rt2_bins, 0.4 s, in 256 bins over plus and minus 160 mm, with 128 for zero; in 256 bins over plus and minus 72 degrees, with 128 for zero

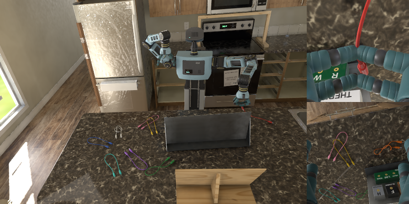R 362 -194 451, 0 0 -100, 0 100 0, 112, tips 19 -66 131, 19 66 131, -19 66 131, -19 -66 131. L 527 386 186, 5 2 -100, -7 100 1, 0, tips 19 4 107, 19 -5 107, -19 -5 105, -19 5 104. Base. Camera 1970 147 1146, -81 -24 -54, -23 97 -8

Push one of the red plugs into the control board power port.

0 128 128 128 128 128 128 0 128 128 128 128 128 128 128 128 128 128 128 128 147 86 70 128 132 140 255 128 128 128 128 128 128 128 128 128 128 128 128 128 128 128
